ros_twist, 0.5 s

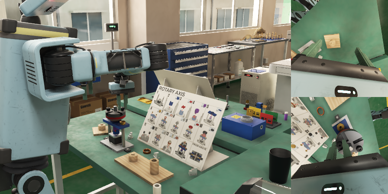R 399 -30 198, 0 0 -100, -95 32 0, 19. L 385 266 202, 0 0 -100, 71 70 0, 106. Base. Camera -389 -1135 643, 62 73 -28, 76 -65 -2

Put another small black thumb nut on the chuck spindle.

right_twist: {linear: {x: -0.002, y: 0.000, z: 0.000}, angular: {x: 0.00, y: 0.00, z: -1.99}}
right_gripper: {position: 0.000}
left_twist: {linear: {x: 0.000, y: 0.000, z: 0.000}, angular: {x: 0.00, y: 0.00, z: 0.00}}
left_gripper: {position: 0.106}
cmd_vel: {linear: {x: 0.000, y: 0.000}, angular: {z: 0.000}}
